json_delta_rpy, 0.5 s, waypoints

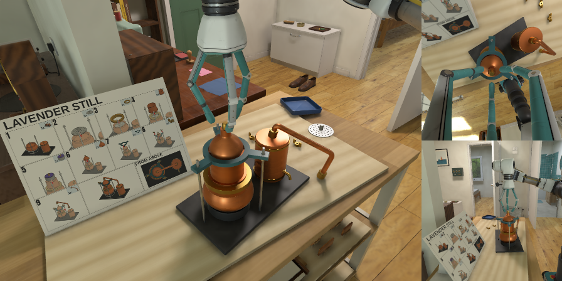R 487 3 1043, 0 0 -100, -86 -50 0, 44, tips 0 -28 200, 24 14 199, -25 14 200. Base. Camera 145 322 1329, 63 -51 -58, -66 -75 -7

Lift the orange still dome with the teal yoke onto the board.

{"arm": {"position": {"x": 0.2, "y": 0.1, "z": -26.6}, "index": {"index_x": 0.1, "index_y": 0.1, "index_z": 0.0}, "middle": {"middle_x": 0.0, "middle_y": -0.1, "middle_z": 0.1}}, "base": {"forward": 0.0, "left": 0.1, "turn_left": 0.0}}
